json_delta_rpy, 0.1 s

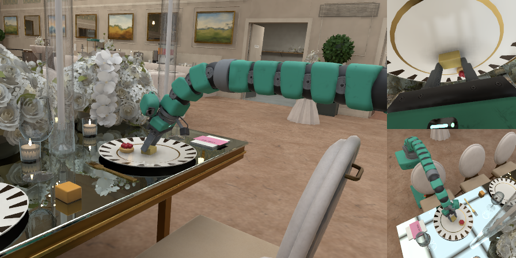R 910 50 31, 48 11 -87, -22 97 0, 46. Camera 241 805 334, 53 -82 -23, -83 -56 7

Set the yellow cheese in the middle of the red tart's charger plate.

{"arm": {"position": {"x": -0.3, "y": 0.1, "z": 0.2}, "grip": 0.76}}
